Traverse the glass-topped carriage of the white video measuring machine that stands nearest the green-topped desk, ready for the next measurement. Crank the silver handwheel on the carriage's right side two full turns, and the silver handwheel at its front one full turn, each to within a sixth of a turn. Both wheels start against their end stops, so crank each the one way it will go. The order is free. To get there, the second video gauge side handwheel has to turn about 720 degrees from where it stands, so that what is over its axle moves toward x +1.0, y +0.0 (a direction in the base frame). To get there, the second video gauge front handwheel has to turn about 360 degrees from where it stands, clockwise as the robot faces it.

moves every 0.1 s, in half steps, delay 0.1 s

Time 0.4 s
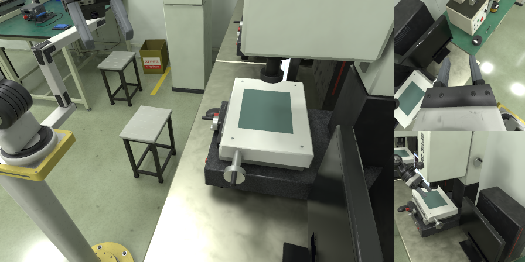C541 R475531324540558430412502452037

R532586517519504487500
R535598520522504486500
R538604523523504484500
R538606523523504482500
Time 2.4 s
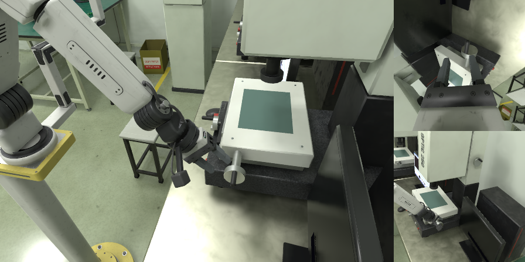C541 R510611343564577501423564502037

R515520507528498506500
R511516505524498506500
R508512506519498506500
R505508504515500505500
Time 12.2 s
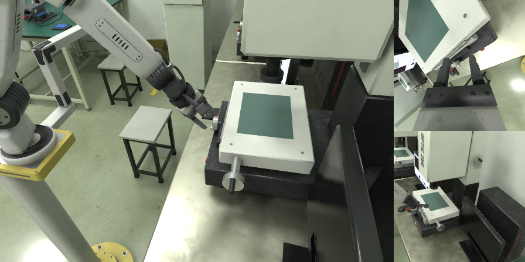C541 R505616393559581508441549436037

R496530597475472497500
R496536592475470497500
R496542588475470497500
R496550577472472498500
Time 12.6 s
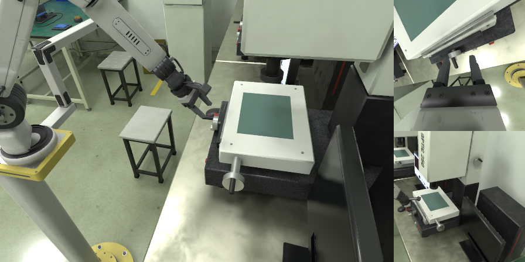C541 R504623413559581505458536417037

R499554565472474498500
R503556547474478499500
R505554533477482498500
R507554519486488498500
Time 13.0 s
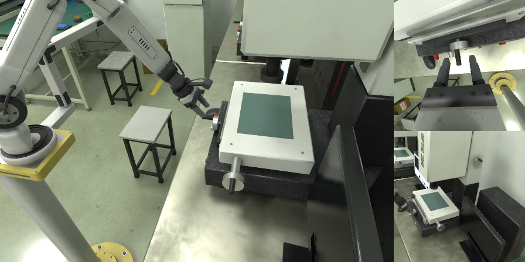C541 R504635426559581500474518405037

R509550509494494499500
R509540504
R505528502
R504516502
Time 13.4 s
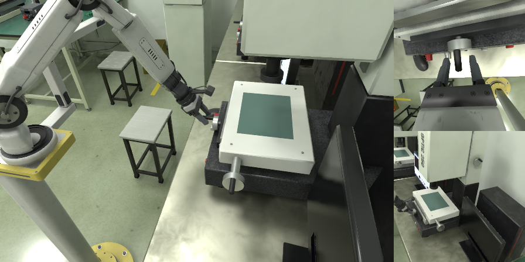C541 R506644428560580498478514403037

R503508499
hold
R500500500
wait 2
R500500500500500500474
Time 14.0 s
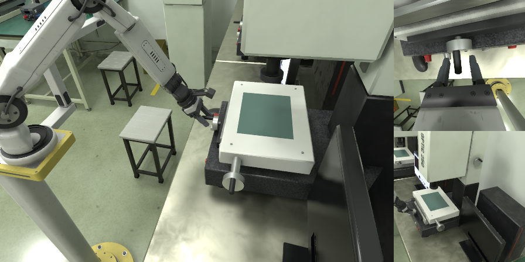C541 R506646428560580498478514403037

hold
R502500501
hold
hold
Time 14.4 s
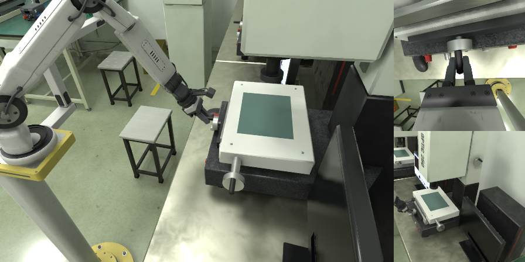C541 R506646428560580498478514403014

R500502500500500500497
R499500497
R499500493
R498504486
R498508479
R497518477
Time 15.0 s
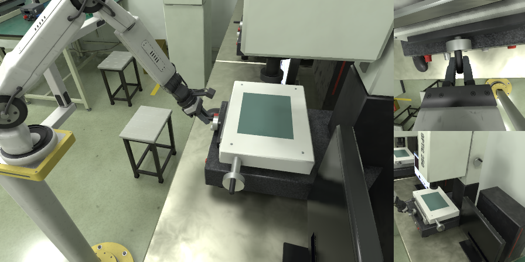C541 R506646427560580499478515403013

R498528479497500501508
R500534489
R502538496500500500507
R503536503
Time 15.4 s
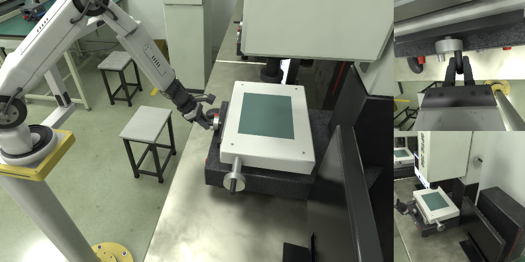C541 R506651423560580498478514403014

R504534511
R506532516
R507528519
R505522522
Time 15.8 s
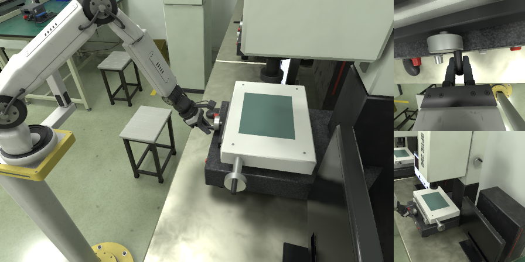C541 R507656425560580498478514403014

R507516523
R506508525
R508498521
R508488521
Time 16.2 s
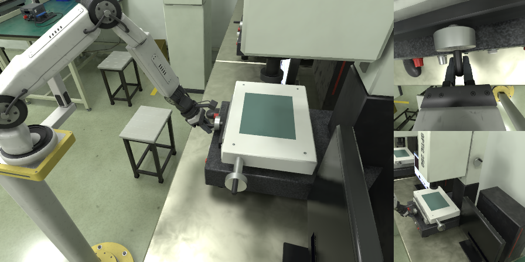C541 R508658429560580498478514403014

R508476517
R507466510
R505460504
R502462495
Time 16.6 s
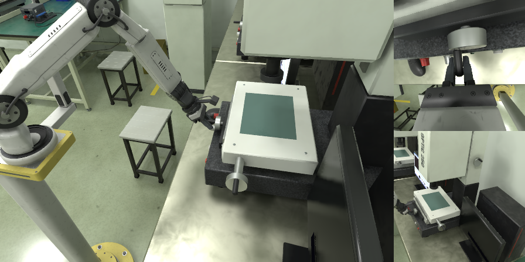C541 R509655432560580498478514403014

R501464487
R499468482
R498474479
R498480479
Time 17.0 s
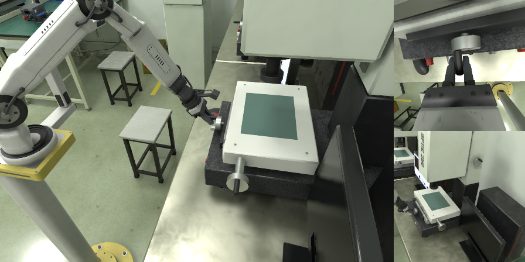C541 R509649430560580498478514403014

R498486484
R499490488
hold
hold
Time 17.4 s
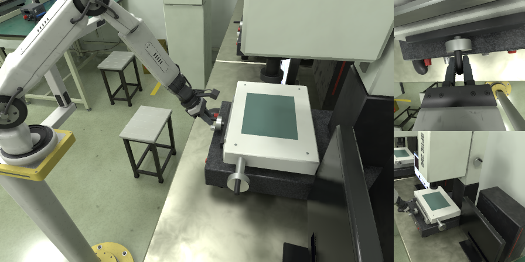C541 R509647427560580498478514403013

hold
R498490499500500500540
R496482498500500500540
R493466497501500498540
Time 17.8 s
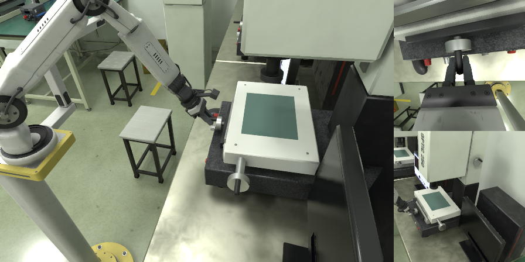C541 R509646427559580498478513403013

R485456495500500500533
R477434496
R471418496
R469420497
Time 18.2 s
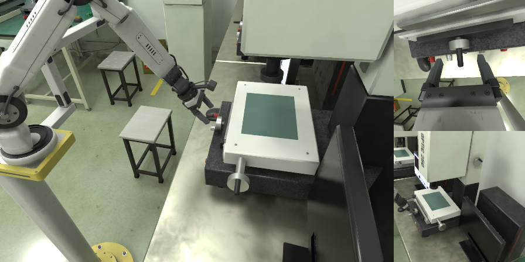C541 R506636426560580498478514403068

R470432498
R476452500
R485468500
R491484500
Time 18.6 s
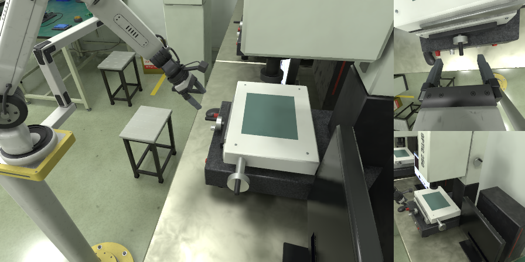C541 R500621425560580498478514403068

hold
hold
hold
hold
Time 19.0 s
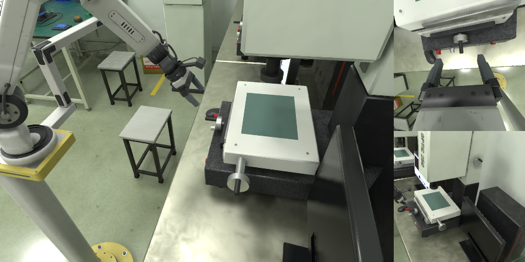C541 R499619425560580498478514403068

hold
hold
hold
hold
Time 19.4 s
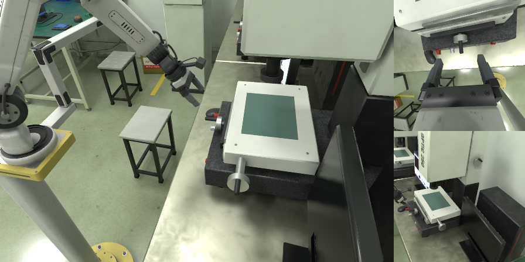C541 R499619425560580498478514403068

hold
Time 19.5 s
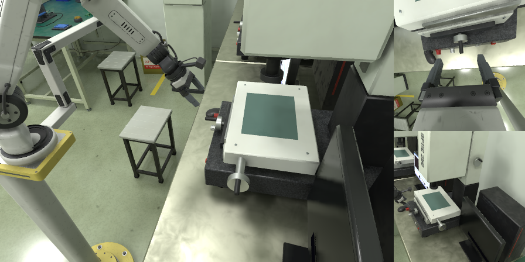C541 R499619425560580498478514403068

hold
hold
hold
hold
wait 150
done
